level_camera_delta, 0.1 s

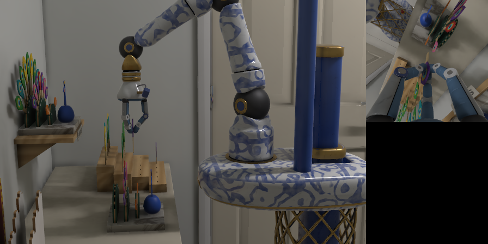R -163 361 1652, 0 99 -12, -100 -1 -7, 0, tips 0 -8 146, 5 4 146, -5 4 146. Base. Camera 1394, 0 20 98, 100 1 0

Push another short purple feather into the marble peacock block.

R488511463495500500546t500531476i466479462m536478462
